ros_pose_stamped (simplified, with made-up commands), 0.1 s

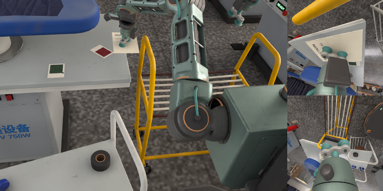R 525 -60 1065, 30 14 -94, -89 -33 -33, 40. L 674 340 870, 24 4 -97, -80 58 -17, 0. Camera -371 479 1551, 71 -17 -69, -16 -98 7
right_pose: {position: {x: 0.5247, y: -0.0599, z: 1.0646}, orientation: {x: -0.810, y: 0.562, z: -0.083, w: 0.146}}
right_gripper: {position: 0.0400}
left_pose: {position: {x: 0.6745, y: 0.3401, z: 0.8702}, orientation: {x: -0.456, y: 0.882, z: -0.038, w: 0.114}}
left_gripper: {position: 0.0000}

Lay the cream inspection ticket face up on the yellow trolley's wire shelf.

right_pose: {position: {x: 0.5249, y: -0.0598, z: 1.0645}, orientation: {x: -0.810, y: 0.562, z: -0.083, w: 0.147}}
left_pose: {position: {x: 0.6892, y: 0.2938, z: 0.8910}, orientation: {x: -0.449, y: 0.885, z: -0.052, w: 0.114}}
